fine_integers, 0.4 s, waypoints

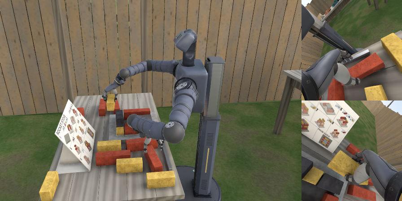R 570 -143 200, 1 0 -100, 98 18 1, 44, tips 16 18 124, 20 77 125, 4 77 126, -13 76 121, -27 76 109. L 246 296 108, 1 0 -100, 94 35 1, 72, tips 15 -3 125, 21 -90 125, 4 -90 125, -13 -90 121, -28 -93 108. Base. Camera 199 1432 951, 5 -90 -43, -100 -5 0
57046,-14254,19987,20088,24069,48,4410,1629,1773,12446,2028,7688,12521,404,7677,12557,-1291,7645,12138,-2716,7551,10922,24551,29552,10780,17823,25814,74,7201,1469,-303,12462,2121,-9027,12545,365,-8981,12529,-1280,-9032,12142,-2764,-9266,10774,0,0,0

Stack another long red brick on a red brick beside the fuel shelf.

51659,-12677,24620,20099,24088,4,2925,1559,4885,11542,2002,5990,12176,464,6686,12322,-1247,7357,12105,-2706,7408,10924,24479,29579,10775,17839,25775,106,7214,1476,-291,12463,2116,-9046,12543,368,-9000,12531,-1277,-9051,12142,-2737,-9190,10782,2,0,2
